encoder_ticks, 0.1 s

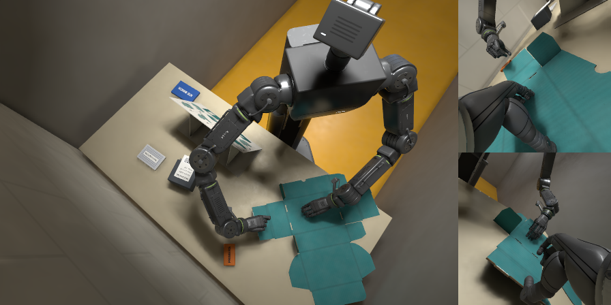R joints 35 55 -67 69 133 -64 -112, 416 -269 66, -1 32 -95, -4 95 32, 28, tips 13 11 90, 13 68 92, 5 37 62, -8 34 56, -18 33 50. L joints 27 24 -67 87 57 -45 -37, 384 -16 12, 1 -3 -100, -13 99 -3, 81, tips 13 11 102, 18 -89 104, 4 -90 105, -11 -90 103, -24 -88 86. Torso joints 839. Base. Camera 524 -354 1264, -35 0 -94, 15 99 -6
2450,2675,1286,2837,3565,1321,768,28,13,11,90,13,68,92,5,37,62,-8,34,56,-18,33,50,2356,2322,1290,3039,2699,1534,1624,81,13,11,102,18,-89,104,4,-90,105,-11,-90,103,-24,-88,86,839,0,0,2048

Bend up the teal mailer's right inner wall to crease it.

2454,2672,1285,2830,3563,1317,770,28,13,11,90,13,68,92,5,37,63,-8,34,56,-18,33,51,2356,2307,1283,3007,2694,1533,1623,81,14,7,104,18,-89,105,1,-92,106,-11,-90,103,-23,-88,85,838,0,0,2048
